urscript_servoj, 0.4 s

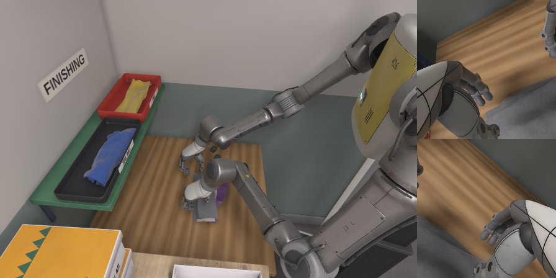R joints 33 11 -52 72 23 -58 32, 624 -2 75, -20 0 -98, 89 41 -18, 39, tips 14 23 134, 25 78 136, 7 78 135, -12 79 132. L joints 14 20 -43 96 2 -79 76, 543 144 86, -15 -19 -97, -89 -40 22, 40, tips 14 -23 134, 25 -79 135, 7 -79 135, -11 -80 132. Torso joints 939. Base. Camera 363 647 885, 22 -71 -66, -94 -33 4
servoj([0.5714, 0.1914, -0.9018, 1.2521, 0.3938, -1.0130, 0.5590]) # right
rq_move(159) # right
set_thumb([0.014, 0.023, 0.134]) # right
set_index([0.025, 0.078, 0.136]) # right
set_middle([0.007, 0.078, 0.135]) # right
set_ring([-0.012, 0.079, 0.132]) # right
servoj([0.2387, 0.3433, -0.7580, 1.6680, 0.0273, -1.3726, 1.3181]) # left
rq_move(156) # left
set_thumb([0.014, -0.023, 0.134]) # left
set_index([0.025, -0.079, 0.135]) # left
set_middle([0.007, -0.079, 0.135]) # left
set_ring([-0.011, -0.080, 0.132]) # left
set_torso([0.939])
set_base([0.000, 0.000, 0.0000])

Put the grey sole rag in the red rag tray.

servoj([0.5844, 0.1752, -0.9113, 1.1730, 0.4531, -0.9632, 0.5040]) # right
set_thumb([0.014, 0.024, 0.134]) # right
servoj([0.2476, 0.3264, -0.7649, 1.5966, 0.0386, -1.3533, 1.3333]) # left
set_thumb([0.014, -0.022, 0.134]) # left
set_ring([-0.011, -0.079, 0.131]) # left
